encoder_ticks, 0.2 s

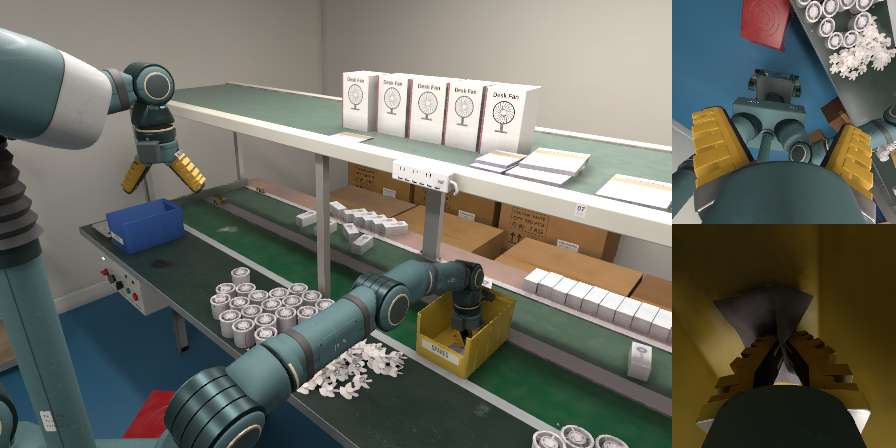R joints 40 66 -18 30 -7 68 2, 530 -701 25, -8 -13 -99, -70 -70 15, 1. L joints -44 17 3 82 -15 96 47, 392 -34 497, 0 0 -100, 0 -100 0, 87. Torso joints 24. Camera -443 -348 796, 91 -1 -40, -1 -100 0
2507,2801,1842,2389,1973,2823,2070,1,1551,2240,2085,2978,1882,3142,2587,87,24

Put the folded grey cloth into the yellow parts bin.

2504,2800,1841,2390,1973,2825,2073,40,1551,2240,2086,2978,1882,3142,2587,87,24
